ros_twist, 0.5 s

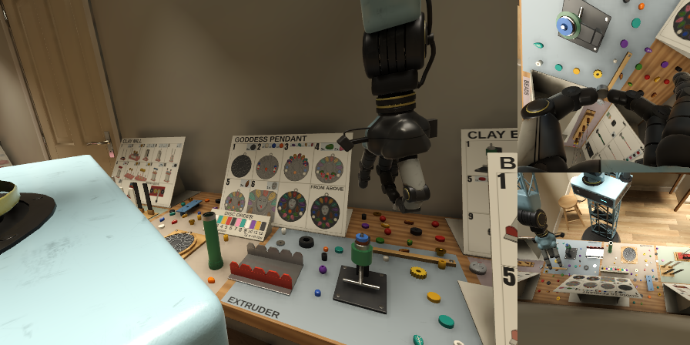R 628 22 939, 12 -3 -99, 69 73 6, 13, tips 0 -21 158, 30 111 167, 0 15 160, -30 111 167. Camera 153 -163 1141, 59 77 -26, 78 -62 -8

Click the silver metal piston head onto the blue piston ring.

twist: {linear: {x: -0.162, y: 0.027, z: 0.005}, angular: {x: 0.00, y: 0.01, z: -0.63}}
gripper: {position: 0.000}
thumb: {thumb_x: 0.000, thumb_y: 0.000, thumb_z: 0.000}
index: {index_x: 0.000, index_y: 0.000, index_z: 0.000}
middle: {middle_x: 0.000, middle_y: 0.000, middle_z: 0.000}
ring: {ring_x: 0.000, ring_y: 0.000, ring_z: 0.000}
